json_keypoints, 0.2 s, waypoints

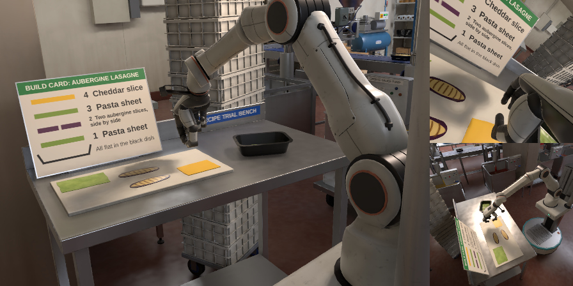R 802 -122 968, -4 1 -100, 94 -34 -4, 14, tips 24 42 155, 25 92 156, 9 61 106, -14 57 94, -30 56 85. Camera -247 625 1387, 74 -60 -31, -64 -76 -5
{"arm": {"points": [806.4, -123.3, 1087.6, 786.3, -116.8, 968.2, 818.0, -128.1, 967.0], "thumb": [24.1, 41.8, 154.7], "index": [24.6, 91.9, 156.3], "middle": [9.2, 61.4, 105.8], "ring": [-13.8, 57.1, 94.1], "little": [-30.3, 55.6, 84.8]}}

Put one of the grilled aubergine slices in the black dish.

{"arm": {"points": [817.4, -69.3, 1081.6, 799.9, -63.7, 961.8, 832.0, -73.6, 961.4], "thumb": [24.2, 41.8, 154.7], "index": [24.5, 90.9, 156.1], "middle": [9.2, 61.5, 106.0], "ring": [-13.9, 57.1, 94.3], "little": [-29.4, 55.4, 84.7]}}
